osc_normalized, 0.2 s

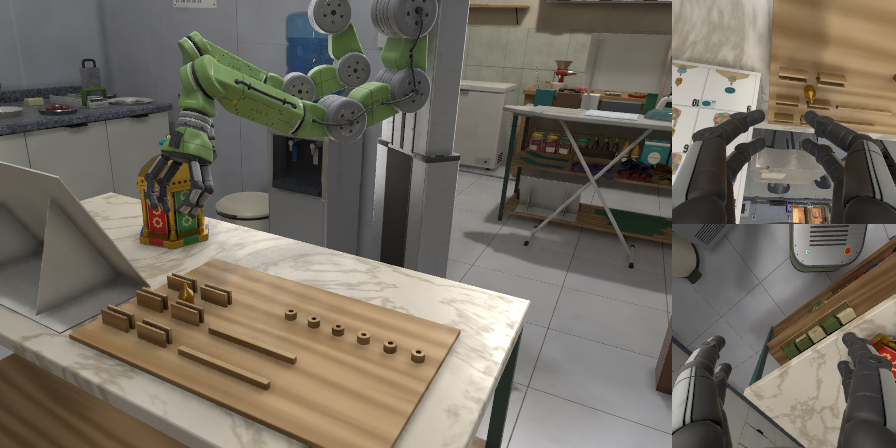R 451 -284 1000, 0 0 -100, 0 100 0, 126, tips 18 -74 147, 18 74 147, -18 74 147, -18 -74 147. L 613 294 994, 34 32 -88, -68 73 0, 42, tips 19 29 146, 18 -29 147, -18 -29 146, -18 30 146. Base. Camera 729 1246 1315, -40 -84 -35, -91 42 3

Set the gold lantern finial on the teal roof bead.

[0.000, 0.000, 0.000, 0.000, 0.000, 0.000, -1.00, 0.000, 0.000, 0.000, 0.000, 0.000, 0.000, 0.000, 0.000, 0.000, 0.000, 0.000, 0.000, 0.028, 0.251, -0.129, 0.069, -0.083, -0.069, 0.33, 0.000, 0.000, 0.000, 0.000, 0.000, 0.000, 0.000, 0.000, 0.000, 0.000, 0.000, 0.000, 0.000, 0.000, 0.000]
